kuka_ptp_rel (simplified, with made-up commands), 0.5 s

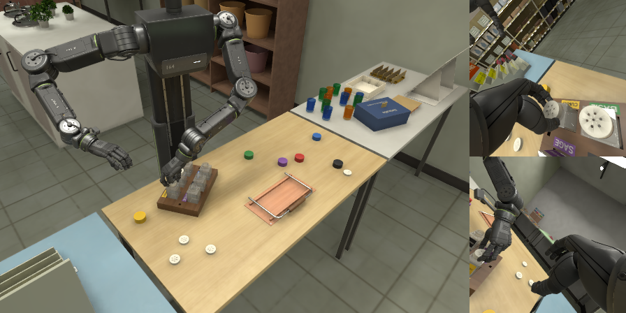R joints -59 72 29 110 -21 25 79, 399 -361 252, 39 32 -87, 66 56 50, 55, tips 13 6 105, 18 73 106, 3 73 105, -10 73 102, -23 75 92. L joints 53 -3 -92 67 69 -41 -23, 395 -196 105, 0 0 -100, 1 100 0, 28, tips 13 -19 104, 20 -61 105, 5 -60 104, -8 -33 54, -18 -33 48. Torso joints 894. Base. Camera 1330 -464 970, -68 40 -61, 49 87 2

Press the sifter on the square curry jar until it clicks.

R: PTP_REL {A1 -0.06, A2 -0.02, A3 0.05, A4 0.06, A5 -0.03, A6 -0.03, A7 0.01}
R: GRIP(55.1)
L: PTP_REL {A1 0.39, A2 0.40, A3 0.14, A4 1.22, A5 -0.44, A6 -0.52, A7 0.99}
L: GRIP(14.0)
L: SET_thumb({thumb_x -3.0, thumb_y 16.7, thumb_z 9.5})
L: SET_index({index_x 1.6, index_y -8.2, index_z 3.7})
L: SET_middle({middle_x 0.2, middle_y -7.2, middle_z 4.4})
L: SET_ring({ring_x 0.1, ring_y 0.0, ring_z -2.5})
L: SET_little({little_x 0.3, little_y -0.3, little_z -2.8})
